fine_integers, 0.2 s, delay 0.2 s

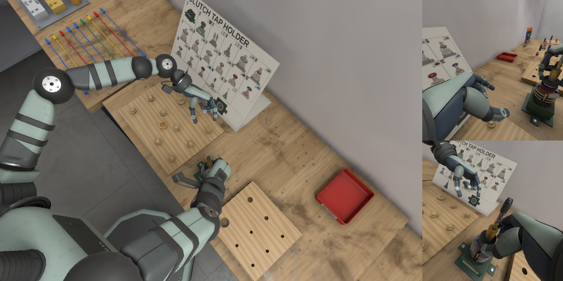R 468 -106 133, 5 46 -89, 100 -10 0, 18, tips 13 20 105, 13 64 105, 5 37 63, -8 34 55. L 583 9 137, -48 -52 -71, -73 68 0, 32, tips 13 -9 105, 13 -70 105, 5 -37 62, -9 -34 56. Base. Camera 325 -253 847, 28 26 -93, 63 -77 -3
46764,-10590,13318,-20567,-18630,-5106,1772,1302,1987,10455,1274,6365,10528,503,3673,6264,-838,3396,5509,58272,889,13726,9560,-21952,3936,3180,1265,-888,10461,1288,-6997,10531,540,-3660,6211,-860,-3381,5591,0,0,0

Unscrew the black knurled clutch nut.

47072,-10606,13429,-12928,-23697,-3189,111,1409,4006,9840,1529,4136,9999,508,3677,5738,-838,3400,5167,58320,808,13702,9559,-21949,3928,3243,1276,-876,10459,1214,-7022,10564,538,-3659,6200,-859,-3403,5626,-8,24,1
